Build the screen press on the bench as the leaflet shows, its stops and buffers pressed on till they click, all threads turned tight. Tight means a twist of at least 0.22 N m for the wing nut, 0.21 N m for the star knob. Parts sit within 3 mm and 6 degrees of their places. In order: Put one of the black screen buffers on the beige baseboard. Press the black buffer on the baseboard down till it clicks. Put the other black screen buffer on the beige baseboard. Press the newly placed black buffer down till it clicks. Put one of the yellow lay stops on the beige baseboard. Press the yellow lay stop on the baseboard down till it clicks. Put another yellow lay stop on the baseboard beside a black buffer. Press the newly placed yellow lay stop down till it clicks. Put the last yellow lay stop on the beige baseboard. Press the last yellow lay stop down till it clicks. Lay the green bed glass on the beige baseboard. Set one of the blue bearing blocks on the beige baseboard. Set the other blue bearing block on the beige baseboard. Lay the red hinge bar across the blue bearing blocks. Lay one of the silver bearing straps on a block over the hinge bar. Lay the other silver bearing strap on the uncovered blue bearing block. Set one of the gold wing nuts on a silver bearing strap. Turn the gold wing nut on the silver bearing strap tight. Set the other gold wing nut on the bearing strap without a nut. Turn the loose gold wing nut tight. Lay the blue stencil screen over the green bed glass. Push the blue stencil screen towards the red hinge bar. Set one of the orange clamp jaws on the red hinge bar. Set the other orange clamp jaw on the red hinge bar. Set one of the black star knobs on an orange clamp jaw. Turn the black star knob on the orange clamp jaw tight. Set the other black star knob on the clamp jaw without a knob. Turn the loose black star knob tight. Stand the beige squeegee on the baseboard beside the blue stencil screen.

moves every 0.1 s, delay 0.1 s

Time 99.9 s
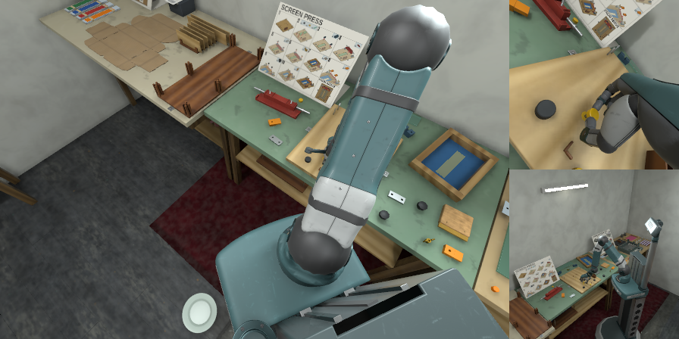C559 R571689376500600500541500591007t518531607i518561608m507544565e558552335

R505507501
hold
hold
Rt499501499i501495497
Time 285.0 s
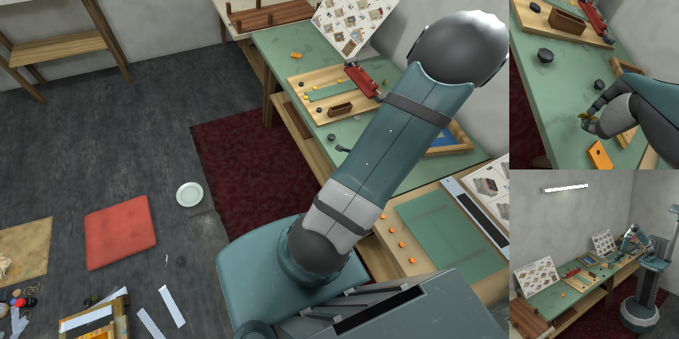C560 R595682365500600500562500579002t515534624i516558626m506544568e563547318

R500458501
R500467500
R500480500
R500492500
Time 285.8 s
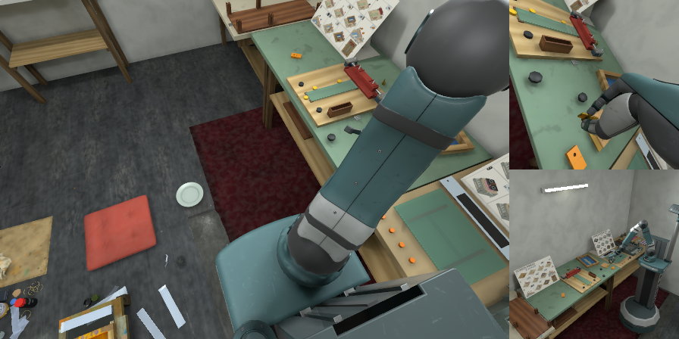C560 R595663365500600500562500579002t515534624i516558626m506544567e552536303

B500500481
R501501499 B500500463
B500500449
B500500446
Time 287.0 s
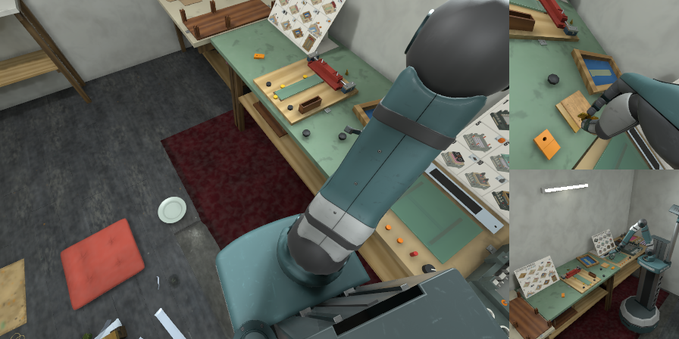C560 R595663365500600500562500579002t515534624i516558626m506544567e551536303

B505500500
B513500499
B523500499
B532500500
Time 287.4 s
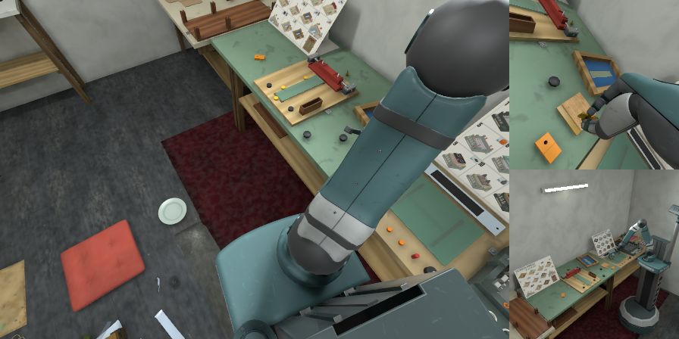C560 R595663365500600500562500579002t515534624i516558626m506544567e552536303

B542500500
B550500500
B556500499
B561500500
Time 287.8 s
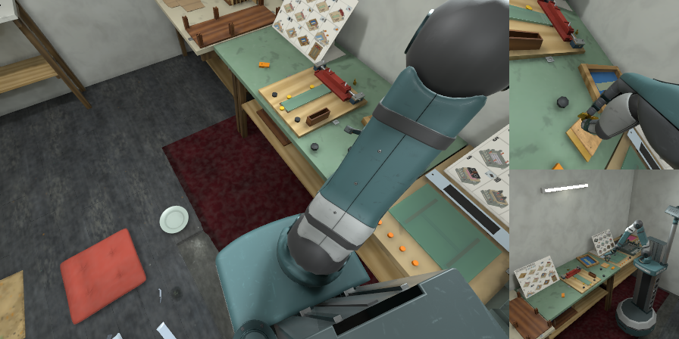C560 R595663365500600500562500579002t515534624i516558626m506544567e552536301

B566500499
B570500500
B572500499
B573500500
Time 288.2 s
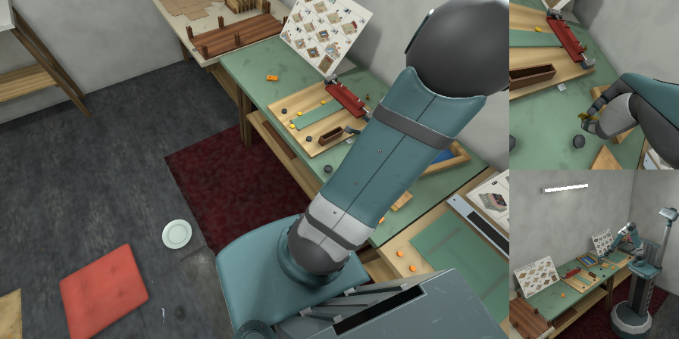C560 R595663365500600500562500579002t515534624i516558626m506544567e553536300

B572500499
B570500499
B567500498
B561500499
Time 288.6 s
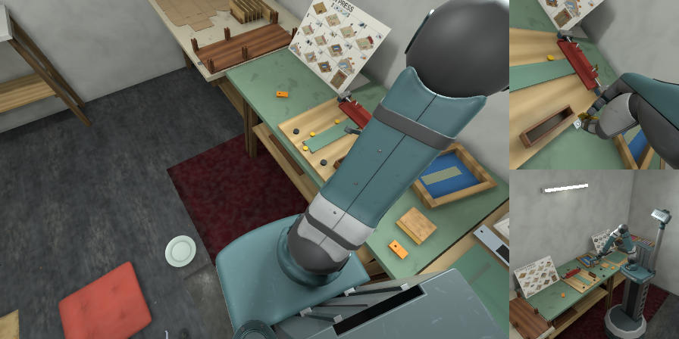C560 R595663365500600500562500579002t515534624i516558626m506544567e553536300

B554500500
B547500500
B540500500
B531500500
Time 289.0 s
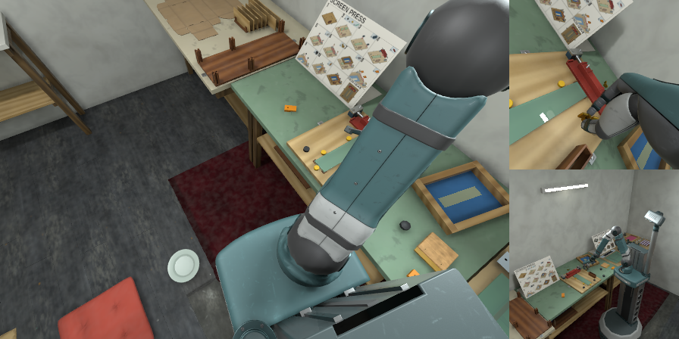C560 R595663364500600500562500579002t515534624i516558626m506544567e552536301

B521500500
B511500500
Rt502504499m500500499 B504500496
B500500484
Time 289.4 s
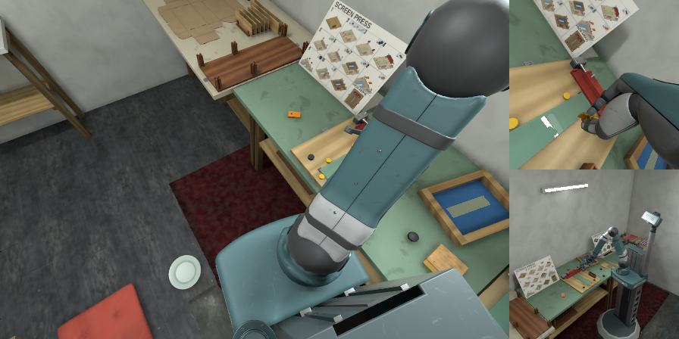C560 R595663364500600500562500579002t515534624i516558626m506544567e552536303

B499500466
B499500450
R501501500 B500500438
B500500432
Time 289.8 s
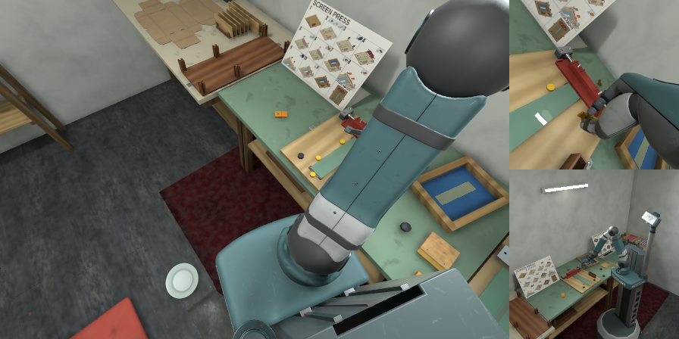C560 R595663364500600500562500579002t516534624i516558625m506544567e551536304

B500500432
B500500437
B500500448
B500500463
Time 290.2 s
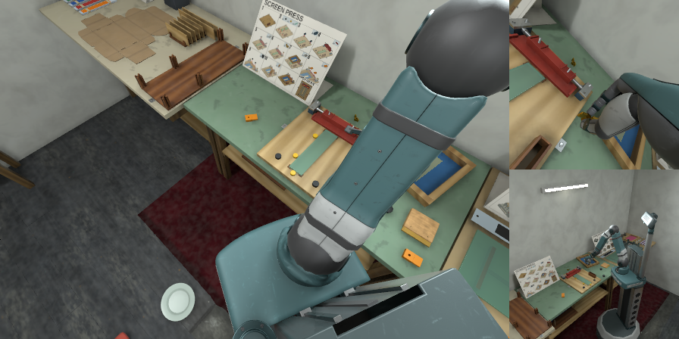C560 R595663365500600500562500578002t516534624i516558625m506544567e551536304

B500500481
R499501500t499505499
hold
hold
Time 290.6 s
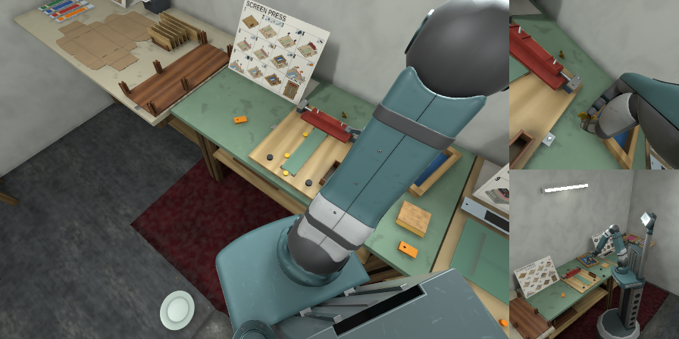C560 R595663365500600500562500579002t516534624i516558625m506544567e551536303

hold
R503501509500499500500
R506502519500498500500
R511506531500497500500
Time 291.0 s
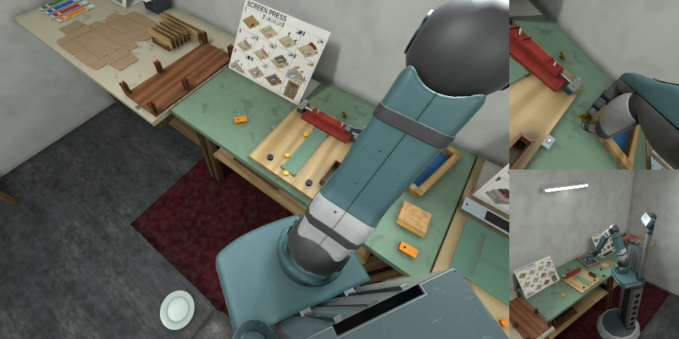C560 R596663367500600500561500579002t515534624i516558625m506544567e552536304

R514511540500497500500
R515514545500497500500
R514516545501497500500
R514517543501497500500
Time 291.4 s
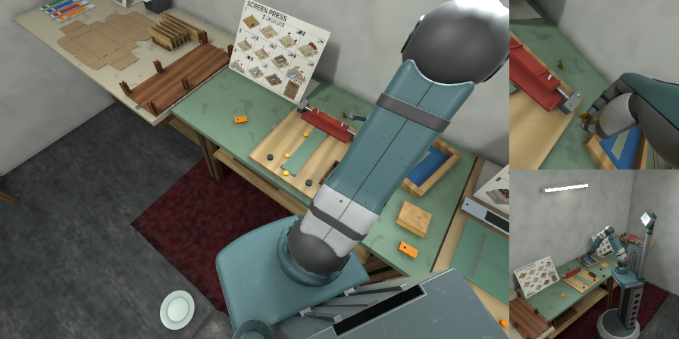C560 R601667383500600499558501582002t515534624i516558625m506544567e557543314

R513517540
R511516531501498500500
R507513521
R503508511
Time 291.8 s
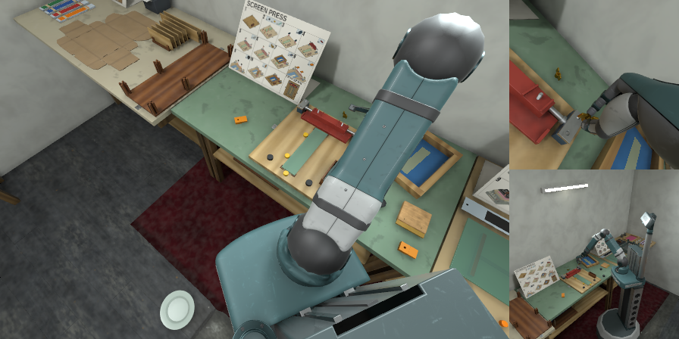C560 R606674398500600500555501583002t515534624i516558625m506544567e563552325

hold
Rt502505499
hold
R500502500
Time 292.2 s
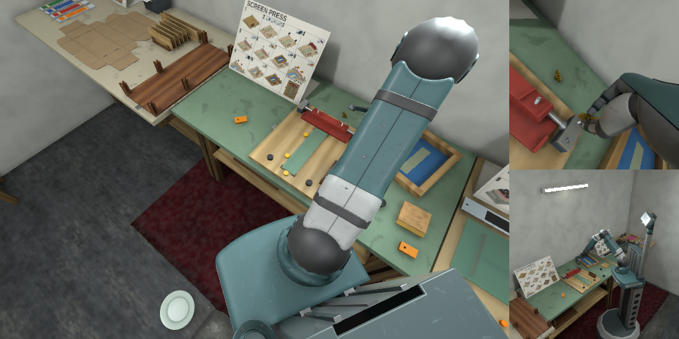C560 R607675400500600500555500583002t515534624i516558625m506544567e564555327

R500504500
R499507500500499499500
R499508500
R500508500500500500500
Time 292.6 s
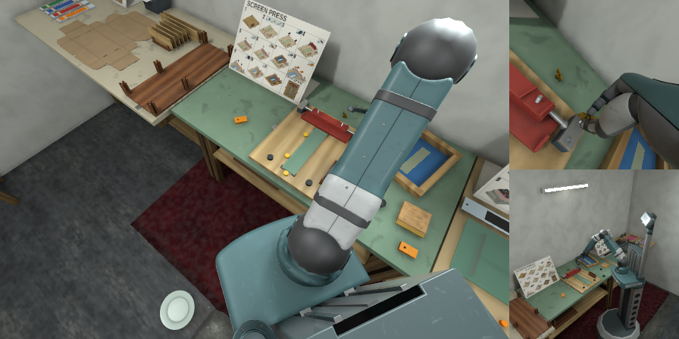C560 R607676400501600500554499584002t516534624i516558625m506544567e564555328

hold
hold
hold
R500502500
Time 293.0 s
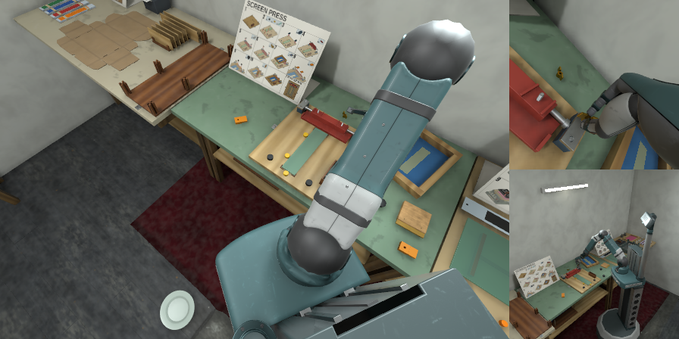C560 R607678400500600500555500584002t516534624i516558625m506544567e564556328

R500504500
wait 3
Rt500504499i500496499
Rt500501500i500499500
Rt500499500i500501500
Rt500497500i500503500
Rt501495500i500505500
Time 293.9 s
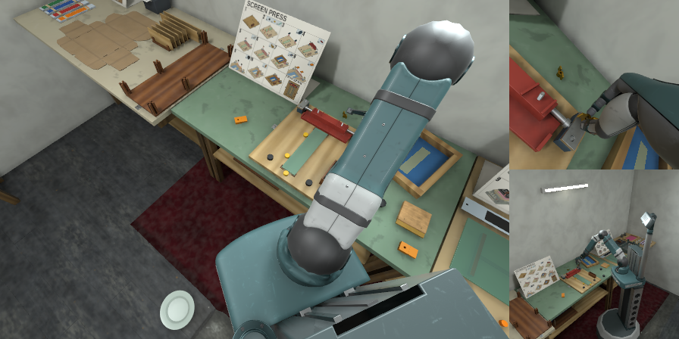C560 R607678400500600500555500584003t515533625i516558626m506544567e565557329

Rt500493500i499508500m500500502
Rt500496500i499506500
Rm500500502
Rm500500502
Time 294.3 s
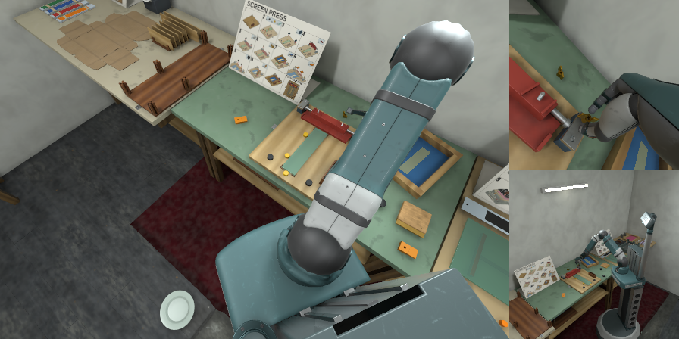C560 R607678400500600500555500584013t516527625i516565626m506544568e565557329

Rm500500502
R500500500m500500502
R501495500m500500502
R501490499m500500502
R502487498m500500502
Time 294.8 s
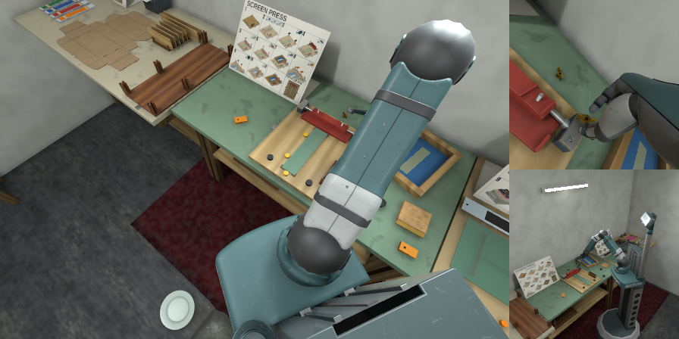C560 R607677400500600500555499584014t516527625i515567626m507544571e564556328

R502488498500501500500m500500502
Rm500500502
R500499500
hold
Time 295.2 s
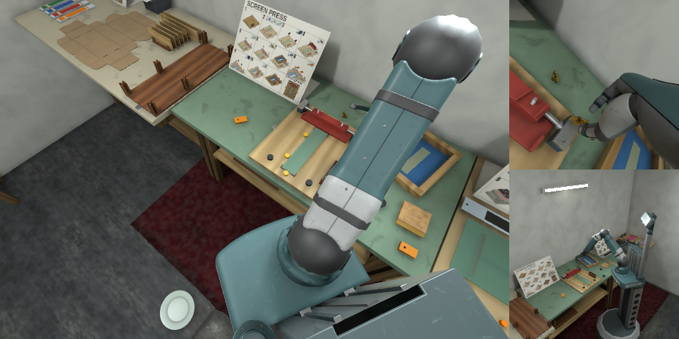C560 R607673399500600501555499583013t516527625i515567626m507543574e563553326

hold
Rt504502500i500503500m499500502
Rt527514497i499523500m499500514
Rt546533485i503551491m497529546
Rt546550469i508565477m497581544
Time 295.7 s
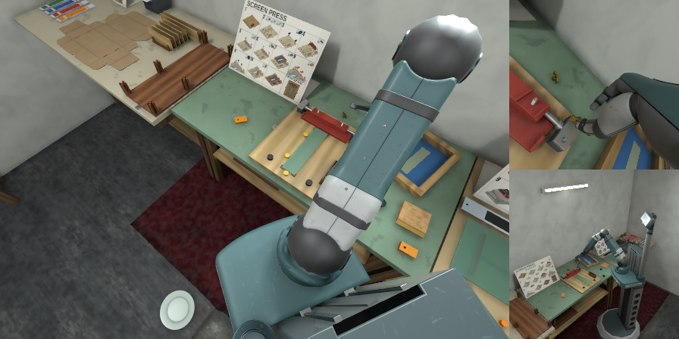C560 R607673399500600501555499583013t531533624i515580626m506543583e563553326

Rt522558457i509550475m497602515
Rt497549461i509528480m501579487
Rt491528476
Rt494509493i502500500m502508494
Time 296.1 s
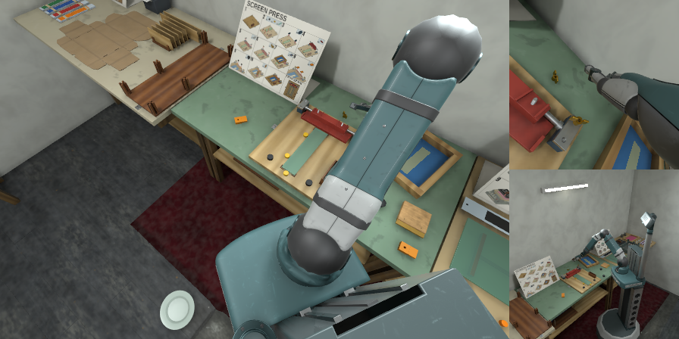C560 R607673399500600501555499583031t566597578i525640601m503645611e563553326

Rt498493506i494477518m500478512
Rt492478514i491445529m499428514
Rt481465512i492419521m501406484
Rt469457502i497430508m502425457
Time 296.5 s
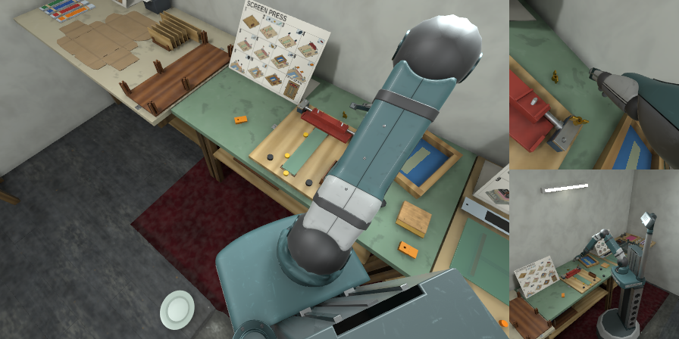C560 R607673399500600501555499583000t556588586i518607624m503600625e563553326

Rt470463496i500460498m504464457
Rt479475493i501486497m502491478
Rt490491495i500496499m500498493
Rt497497497i500499500m500499495
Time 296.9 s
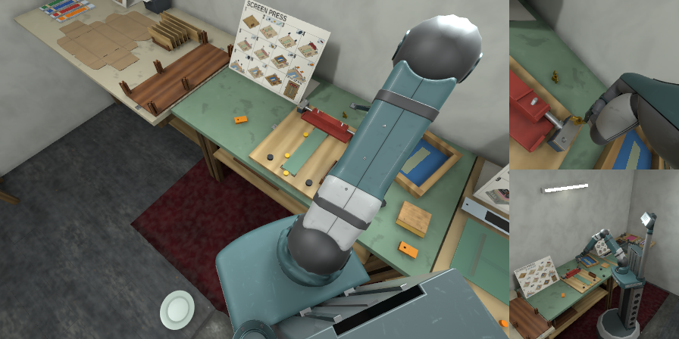C560 R607673399500600501555499583000t524547583i517551625m506544579e563553326

R500499501501500499500t498498498i500497499
R500496504504499497500i500498499m500500497
R500496507508499495500i500497499
R500499510511499493500i500499500
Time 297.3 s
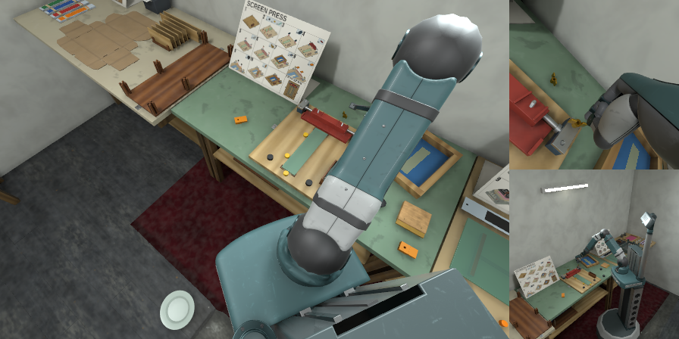C560 R607671400503600504555495584000t522545580i517549625m506544575e563553326

R500502509509499494500
R500503505505500497500
hold
hold
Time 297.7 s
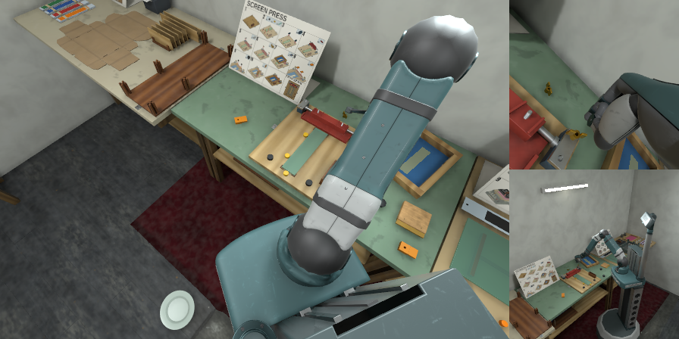C560 R608671404509599515554483583000t521544580i517548625m506544574e563554327

hold
R500508498
R499514497
R499517498
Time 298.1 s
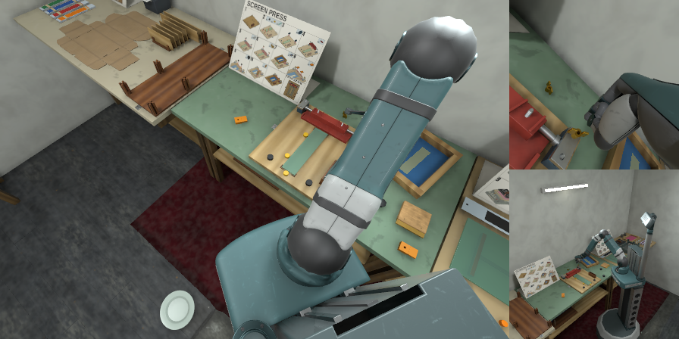C560 R608673403509598515554483583000t521544580i517548625m506544574e563555327

R500515499
R503510497
R505505495500501500500
R505502494500501500500
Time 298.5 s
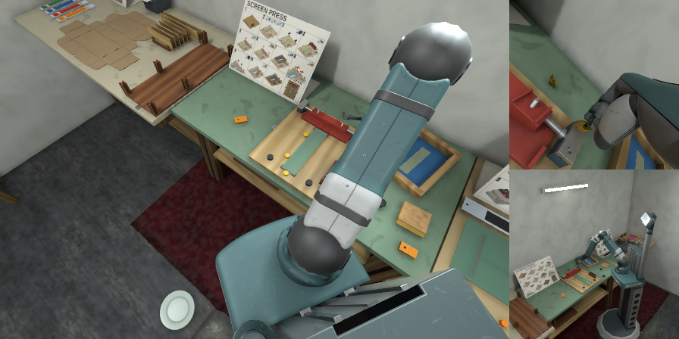C560 R608678402510598514554483582000t521544580i517548625m506544574e565558329

R504501494500501500500
R503501493500501500500
R503501492500501500500
R501501491500501500500
